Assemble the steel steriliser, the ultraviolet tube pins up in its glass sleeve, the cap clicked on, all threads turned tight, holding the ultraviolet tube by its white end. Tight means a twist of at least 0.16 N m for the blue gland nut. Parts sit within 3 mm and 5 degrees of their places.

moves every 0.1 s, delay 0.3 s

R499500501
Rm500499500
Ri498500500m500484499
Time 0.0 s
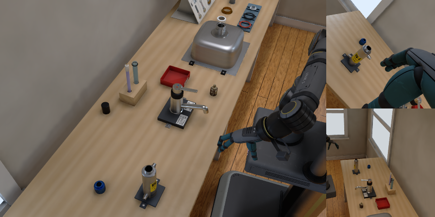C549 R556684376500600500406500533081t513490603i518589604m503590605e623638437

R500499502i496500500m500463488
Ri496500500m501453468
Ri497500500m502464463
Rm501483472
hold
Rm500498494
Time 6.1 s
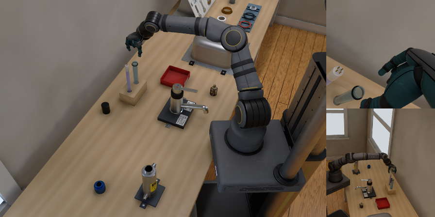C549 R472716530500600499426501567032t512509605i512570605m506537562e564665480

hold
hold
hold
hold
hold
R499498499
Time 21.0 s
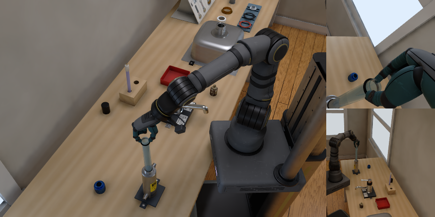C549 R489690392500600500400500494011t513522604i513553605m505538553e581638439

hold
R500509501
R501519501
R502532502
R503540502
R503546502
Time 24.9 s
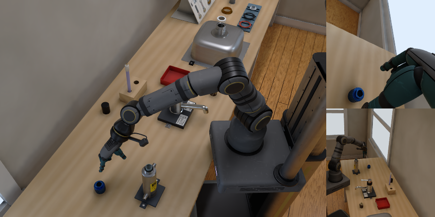C549 R455732395501600501422501438054t513493604i513582606m505536562e543651417

R477553502499479500500
R484548502499483500500
R492534501
R496519501500494501500
hold
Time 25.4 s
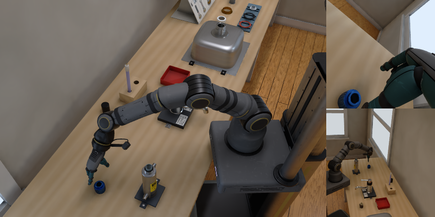C549 R444750395501600500442501418054t513493604i513582606m505537562e525671420

R500502501
hold
hold
hold
hold
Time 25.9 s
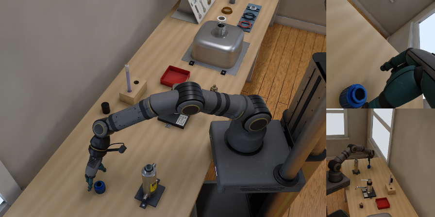C549 R442756395500600500449500414054t513493604i513582606m505537562e523675421

hold
R501499500
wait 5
Ri501504499m499500507
Rt500498500i503505499m499508525
Rt500497499i504505499m498531539
Rt500497499i504504499m499551534
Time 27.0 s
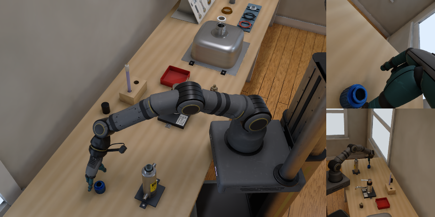C549 R442756395500600500448500414055t513493604i513584605m505536566e523674421

Rm499546518
Rm500525503
Rm500510500
Rm500504500
hold
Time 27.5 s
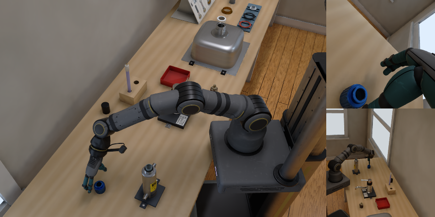C549 R442756395500600500448500414081t513489603i518589604m504587605e523674421

R500503501t500509501i500496501m500494500
R500513503t500514501i500490501m500488500
R500523504t500515501i500488501
R500531504t500511500i500488500m500489500
R500533503t500506500i500491500m500496500
R501532502i500496500m500495500
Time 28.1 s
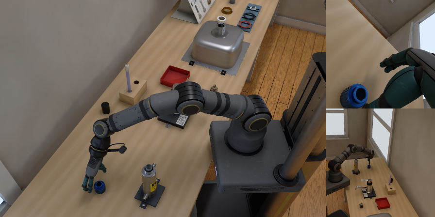C549 R442758396500600500448500414070t513499604i518582606m504581606e522676421

R500527501t500503500i500501500m500499500
R500518501t500507500i500498500m500498500
Rt500501500i500498500m500497500
Rt500503500i500497500m500498500
Rt500497500i500499500m500498500
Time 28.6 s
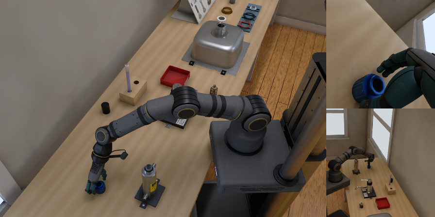C549 R442771396500600500448500414051t513509604i518573605m504574606e520683422

hold
hold
Rt500505500i500496500m500495500
Rt500505500i500495500
Rm500495500
Rt500504500i500495500m500494500
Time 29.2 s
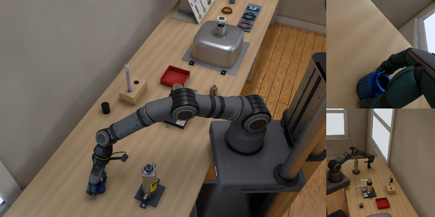C549 R442772396500600500448500414048t513509605i518570606m504570606e519683423

Rt500504500i500495500m500494500
Rt500504500i500494500m500494500
Rt500501500i500499500m500499500
Rt500507499i500496499m500498499
Rt501513497i500493498m500497498
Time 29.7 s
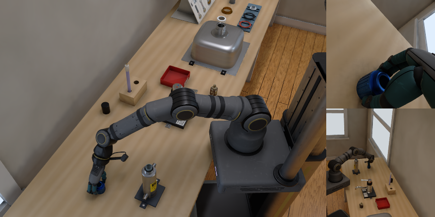C549 R442772396500600500448500414037t513513605i518563606m504562606e519683423

Rt501515497i500492498m500496498
Rt501515497i500490498m500495498
hold
hold
R503485505500494500500m500495499
R507471511500486500500
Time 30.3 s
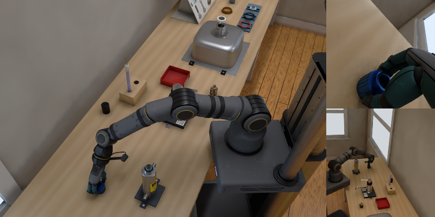C549 R442772396500600500448500414035t513515604i518563605m504562605e519683423

R515458524500473500500
R523453535500461499500e503487518
R530451544500451499500e502492521
R535450548500445499500e501496520
R540450548500440499500e501498518
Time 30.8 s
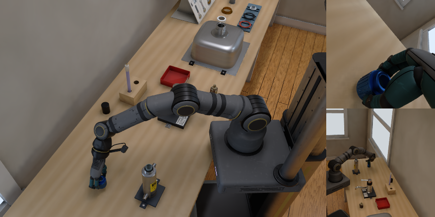C549 R447760403500600501475500403035t513515604i518563605m503562605e521679426

R543449544500437499500e502496512
R547448535500434499500e505488503
R550446524500433499500e511478493
R552447505500433498500
R552449487500434498500
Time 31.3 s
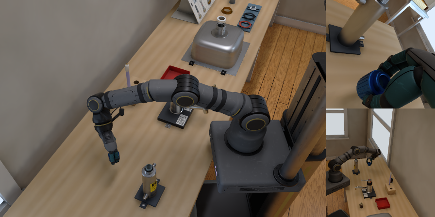C549 R461743418499600501545501411035t513515604i518563605m503562605e522676432

R550454468500435498500
R546460455501437499500
R542469445501440499500e527473470
R537478440501445499500e522482474
R529491446500455499500e513491483
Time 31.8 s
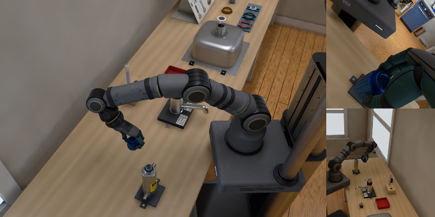C549 R481723411499600500599501485035t513515604i518563605m503562605e530663423

R521502457500465499500e505498490
R513506473500478499500e500501496
hold
hold
hold
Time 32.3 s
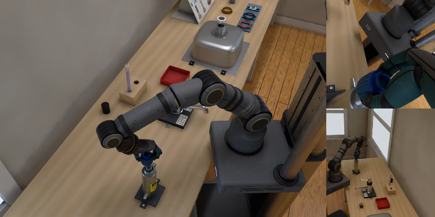C549 R491721393500600501593500536035t513515604i518563605m503562605e535659416

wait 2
R500501501500499500500
R500503501500498500500e498501503
R499505500500496500500e497503505
R499506500499495500500e496503506
R499507500499495500500e496503506
